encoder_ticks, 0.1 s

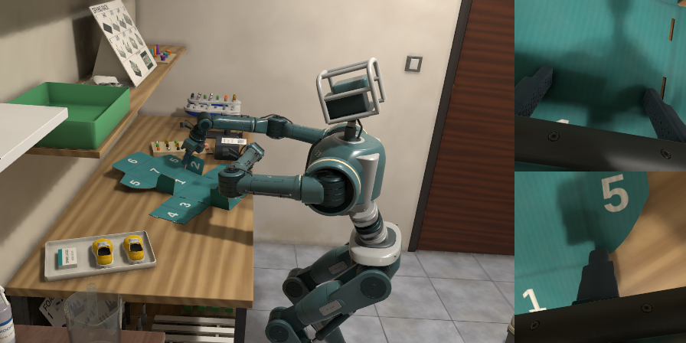R joints 89 18 -83 49 71 -75 38, 702 -179 850, 40 -3 -92, -10 -99 -1, 0. L joints 84 6 -90 97 48 -88 86, 492 -72 819, 58 -6 -81, -10 -100 0, 105. Torso joints 244. Base. Camera -78 1632 1630, 23 -90 -38, -96 -28 7
3064,2253,1103,2600,2860,1192,2476,0,3003,2114,1028,3152,2599,1050,3028,105,244,0,0,2048

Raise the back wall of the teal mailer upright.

3074,2259,1108,2618,2870,1161,2482,0,2996,2113,1022,3140,2602,1059,3023,105,243,0,0,2048
